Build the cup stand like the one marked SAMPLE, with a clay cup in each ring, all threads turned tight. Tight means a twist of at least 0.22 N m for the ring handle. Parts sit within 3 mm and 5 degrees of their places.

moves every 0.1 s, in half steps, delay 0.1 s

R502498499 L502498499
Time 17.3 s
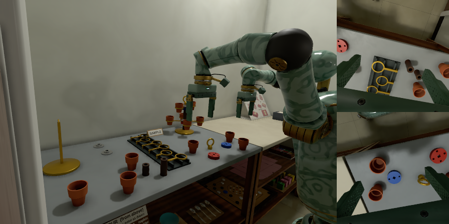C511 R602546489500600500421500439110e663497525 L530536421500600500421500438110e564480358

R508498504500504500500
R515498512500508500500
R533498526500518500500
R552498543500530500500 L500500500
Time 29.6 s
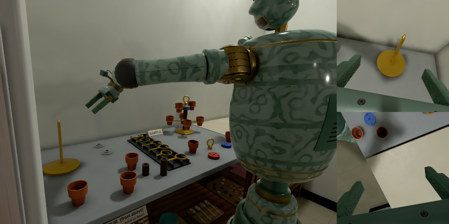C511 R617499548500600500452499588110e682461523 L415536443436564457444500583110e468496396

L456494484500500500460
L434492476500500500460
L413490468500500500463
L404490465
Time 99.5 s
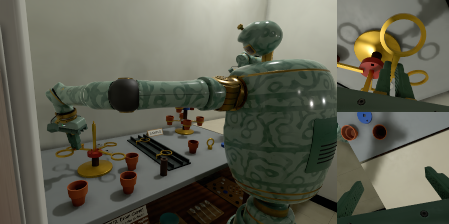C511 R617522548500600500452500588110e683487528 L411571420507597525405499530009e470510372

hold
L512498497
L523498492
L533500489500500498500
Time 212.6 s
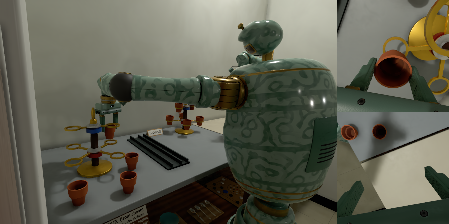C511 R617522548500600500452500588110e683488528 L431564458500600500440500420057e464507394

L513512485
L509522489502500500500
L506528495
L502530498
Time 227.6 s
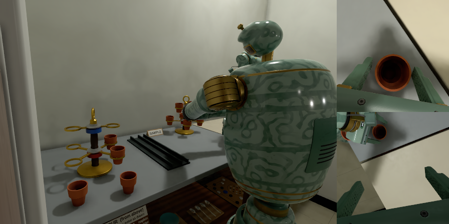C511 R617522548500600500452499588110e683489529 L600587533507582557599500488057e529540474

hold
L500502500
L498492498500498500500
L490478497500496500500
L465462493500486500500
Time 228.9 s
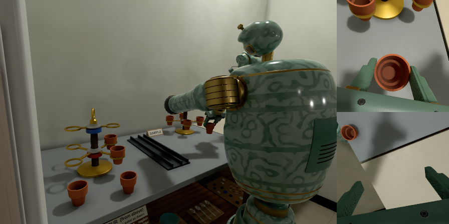C511 R617522548500600500452499588110e683489529 L561570524480582554594499535057e506531469

L383464473498452502500
L383464473498452502500
L383464471498452500500
L383466469500450500500
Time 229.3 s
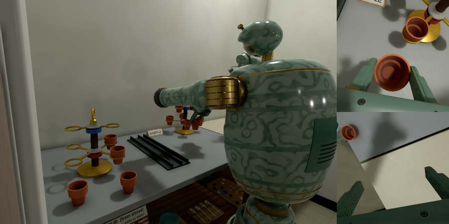C511 R617522548500600500452499588110e683489529 L537563519464582544577500563057e494522463

L382466467500450500500
L384468465498450502500
L386472462498450500500e460456454
L386476458498448500500e461464451
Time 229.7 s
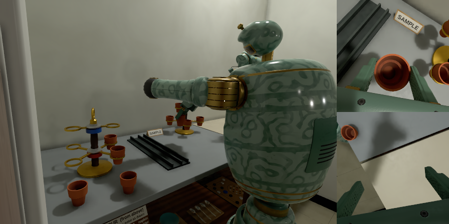C511 R617522548500600500452499588110e683489529 L513557512451582529551500586057e483511455

L383478457500448500500
L387482454500448502500
L389484450500448502500
L391490446498450500500
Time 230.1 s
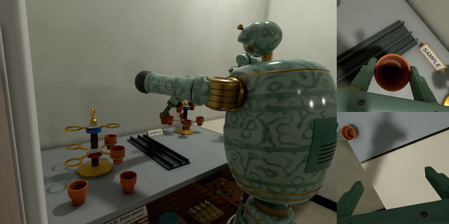C511 R617522548500600500452499588110e683489529 L490553503444582510516500599057e475504444

L390494444498450500500
L394498442500450500500
L396498441500450500500e482498453
L398502439500452500500e484506457
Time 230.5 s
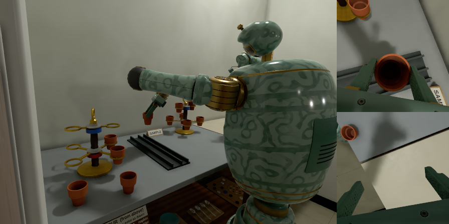C511 R617522548500600500452499588110e683489529 L465552490445582486476500597057e469501430

L398506437500452500500e486506461
L402508437500454500500e489506465
L402508437500454502500e491508469
L402506439498456502500e494510474
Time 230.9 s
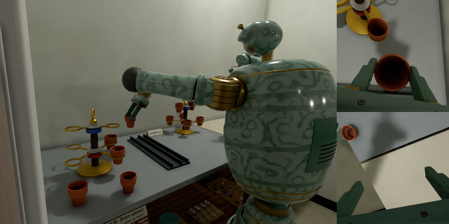C511 R617522548500600500452499588110e683488528 L444554477453582468445500583057e467502422

L402508439498456500500
L402508441500458500500
L402506441500458502500
L402508439500460502500
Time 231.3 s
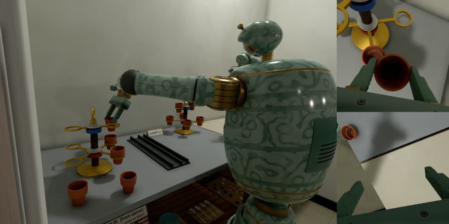C511 R617522548500600500452499588110e683488529 L426555466464582456424501565057e466504420

L404510443500464502500
L415520452500468500500
L430528460500474500500
L458532476500484502500
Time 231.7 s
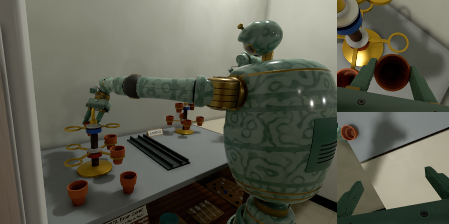C511 R617522548500600501452499588110e683488528 L406559453478582448409501541057e469510431

L481528488498492502500
L494516499
L498506500500500502500
L500500502
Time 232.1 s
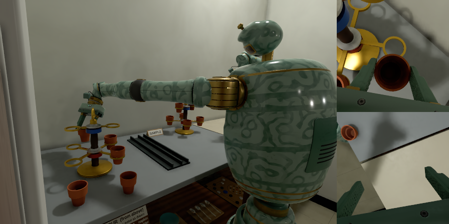C511 R617522548500600500452499588110e683488529 L403563452479582446407501537057e472513437

hold
hold
hold
L502498502
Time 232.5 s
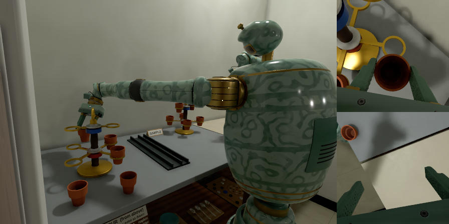C511 R617522548500600500452500588110e683488529 L403563452479582447407500537057e471512436

L504498502
hold
hold
hold
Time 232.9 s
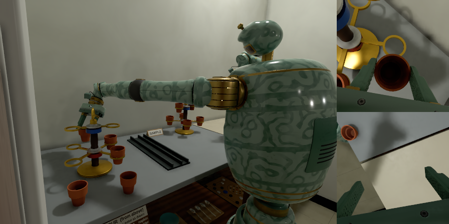C511 R617522548500600500452500588110e683488529 L403563452479582447407500537057e471512435

L495498488
L490496475
L482496455
L477496444
L477496442
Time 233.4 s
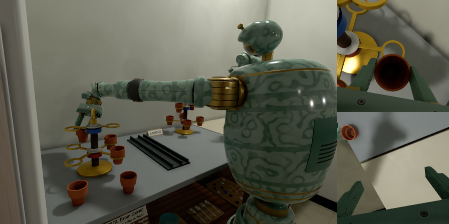C511 R617522548500600500452500588110e683488529 L401563446479582447407500537057e468512428

L482498453
L489510469
L494522480
L497528492
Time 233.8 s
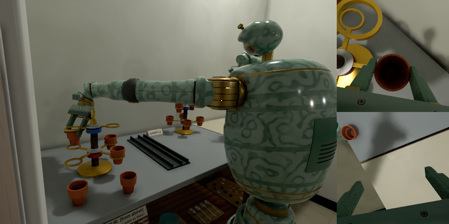C511 R617522548500600500452499588110e683488529 L397564437479582447407500537057e467513423

L500530496
L500526498
L500520496
L500516496
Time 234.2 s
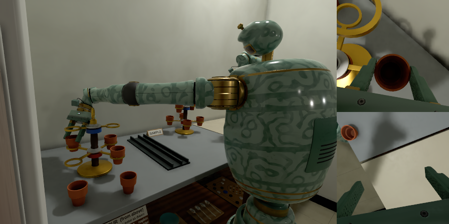C511 R617522548500600500452500588110e683488529 L397570436479582447407500537057e467516424

L500514496
hold
L502502498
hold
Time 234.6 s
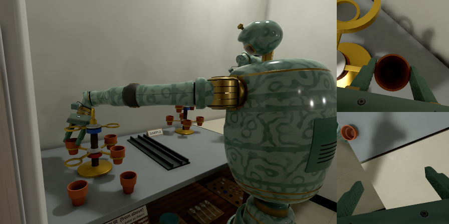C511 R617522548500600500452500588110e683488529 L397572436479582447407500537057e467517424

hold
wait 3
L500500498
hold
hold
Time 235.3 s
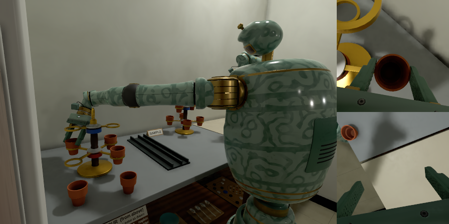C511 R617522548500600500452500588110e683488529 L397573436479582447407500537057e467517424

L500498498500500500515
hold
hold
hold
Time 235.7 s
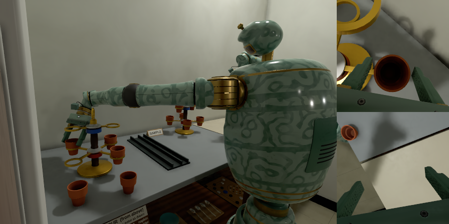C511 R617522548500600500452500588110e683488529 L397573436479582447407500537072e467517424

L502498500
L502488504
L505474510
L512452525502502500500
L522434538504504500500
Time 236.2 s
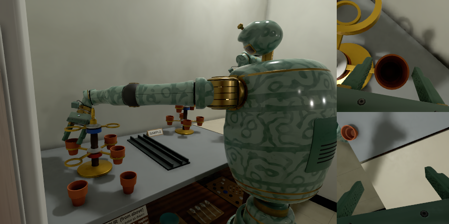C511 R617522548500600500452500588110e683488529 L397569437479582447407500537072e467514423

L538430559510508497500e493458491
L553440573514512495500e495460488
L573448572517514490500e493464472
L585450554517516490500
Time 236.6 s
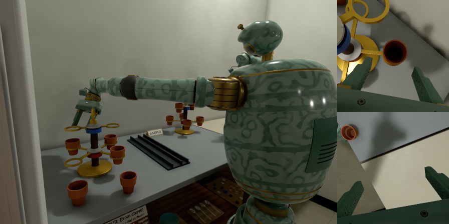C511 R617522548500600500452500588110e683489529 L404558448477585453409499542072e466508421

L594450517519516490500
L599452483519518488506
L600458455519518486500
L599462443519518484500
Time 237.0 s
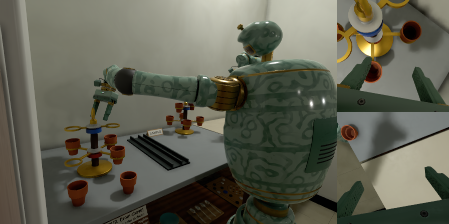C511 R617522548500600500452500588110e683489529 L425547453479593470416499555078e464502400

L594466435518518482500
L590468431518518482500
L590468429516518482500
L588470428516518480500
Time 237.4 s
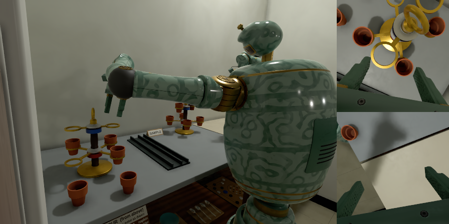C511 R617522548500600500452500588110e683489529 L442541442484597483423499564078e467503382

L574478437512516483500
L559486446511514485500
Re500500498 L552490455509512487500e529514447
Re500500498 L557496444509512485500e540506434
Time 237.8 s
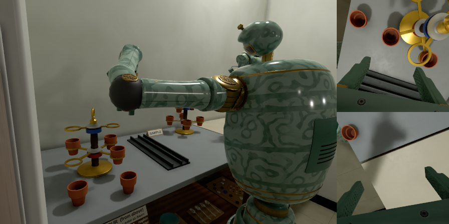C511 R617522548500600500452500588110e683489529 L458536429493600495432499573078e473509366

L565504426510516483500e564502412
L562524414512518481500e583508400
L546550413512520479500e594516405
L521574426512518479500e589522421
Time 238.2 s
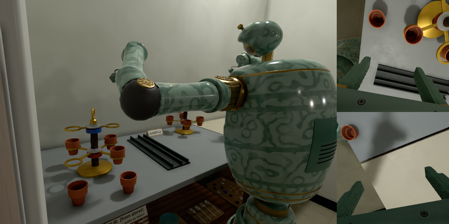C511 R617522548500600500452500588110e683489529 L471538413506600505441499581078e490512345

L496592440512518479500e569528447
L481600452510518481500
L476602456508518483500
L476598462509514485500e518554496
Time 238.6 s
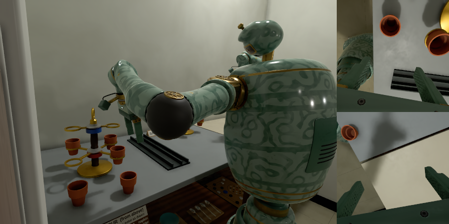C511 R617522548500600500452500588110e683489529 L470557401521597511452500588078e501520337

Re498502502 L481592468507512487500e511554505
L486574479505510489500e505544508
Re502494498 L493550489e503528506
L497528494500502500500e504516502
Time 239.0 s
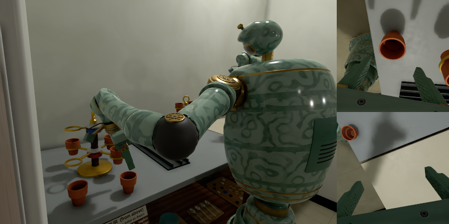C511 R617522548500600501452499588110e683489529 L467574396531594514459500591078e502527338

Le500504502
L500500500500500500500
hold
hold
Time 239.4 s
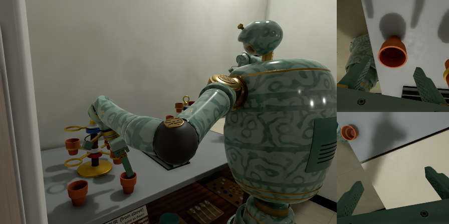C511 R617522548500600500452499588110e683488528 L467578395532594514460500592078e502529339

L506506501500500500494
L512514501
L512526499
L508534499e512530503
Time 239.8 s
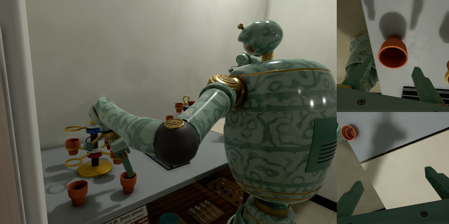C511 R617522548500600500452499588110e683488528 L468580396532594514460500592072e503531338

L502536500e509530505
L500530500
L500520498
L500512498500500502477
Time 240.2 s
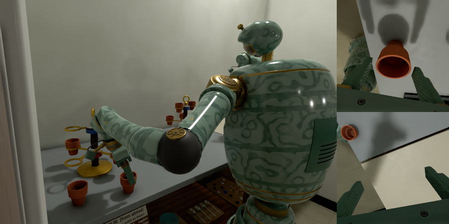C511 R617522548500600500452500588110e683488528 L469586396532594514460500592072e504535339

L500508500
hold
hold
L500500500
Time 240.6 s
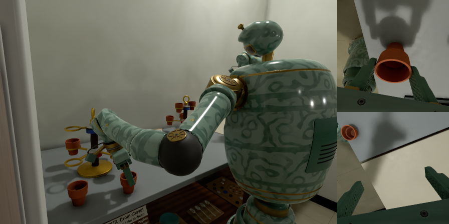C511 R617522548500600500452499588110e683488529 L469588395532594513460500592058e505535339

L500492500
L496478502502494500500
L480456506500480500500
L459442510500464500500e476470504
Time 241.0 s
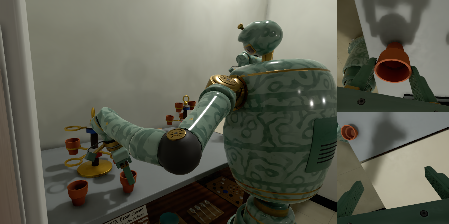C511 R617522548500600500452500588110e683488528 L469586396531594514459500591058e505534339

L435436514500450500500e471472509
L417438518502440500500e459470518
L409442518502436500500e460472520
L407446519500434500500
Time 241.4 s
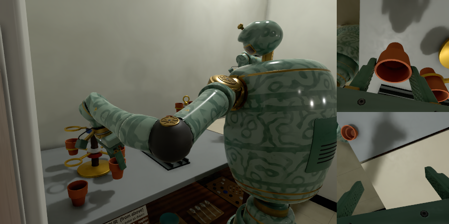C511 R617522548500600500452499588110e683488528 L456574398525594523432500573058e499528341

L409448518500434502500
L407450519500432502500
L403454517502434502500e461480532
L399460517502434502500
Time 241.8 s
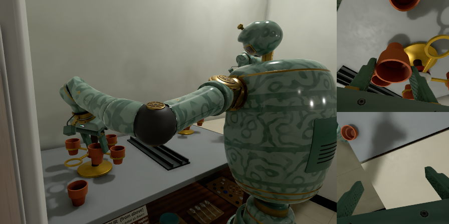C511 R617522548500600500452499588110e683488528 L434562403510594533404501527058e488520347

L409484516500442502500
L425510511500454500500
L454526506500470502500
L482526502500484502500
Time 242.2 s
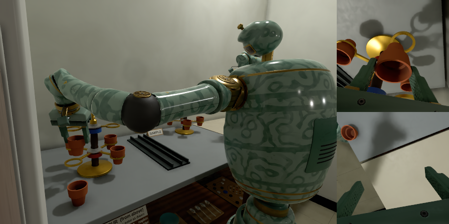C511 R617522548500600500452499588110e683488528 L418559406498594535400501493058e482517353

L498516498
L502506498
hold
hold
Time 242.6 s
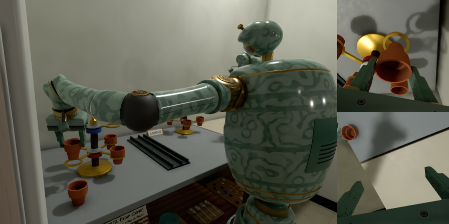C511 R617522548500600500452499588110e683488528 L416563406495594534401500485058e482517353

L500508498498500500500
L498518498496500498500
L498528500
L500532500
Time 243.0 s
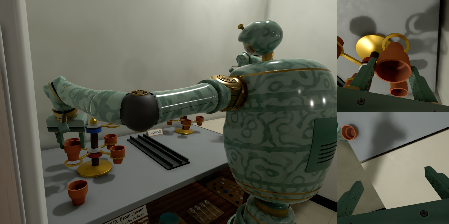C511 R617522548500600500452499588110e683488528 L416566406496594533401501486058e481517354

L502532498
L502532498e502510500
L502528500e502510500
L502522500e502510500
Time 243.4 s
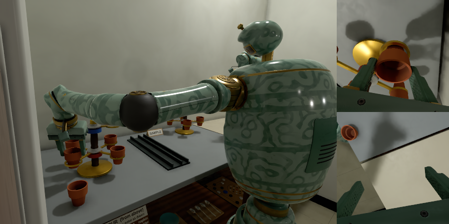C511 R617522548500600500452499588110e683488528 L416572406496595532401501486058e482518354

L502512498e500502500
hold
hold
hold
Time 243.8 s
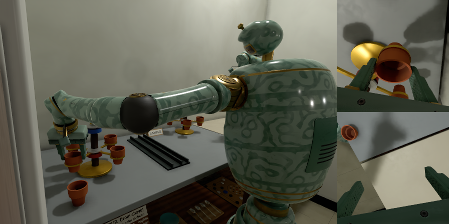C511 R617522548500600500452499588110e683488528 L416575406496594533401501485058e482518354

L500502500500500500514
hold
hold
hold
